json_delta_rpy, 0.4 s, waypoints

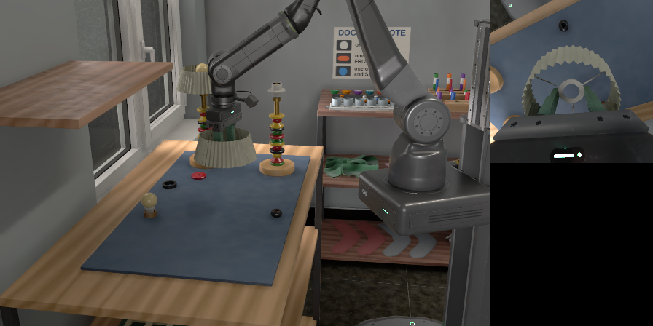R 535 -167 177, 1 0 -100, 67 75 1, 49. Base. Camera 838 1338 699, -22 -91 -34, -97 24 -2

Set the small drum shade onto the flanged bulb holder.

{"arm": {"position": {"x": -67.1, "y": -83.8, "z": 102.1}, "rotation": {"roll": -0.3, "pitch": 0.3, "yaw": 14.7}, "grip": 0.42}, "base": {"forward": -0.2, "left": -0.1, "turn_left": 0.0}}
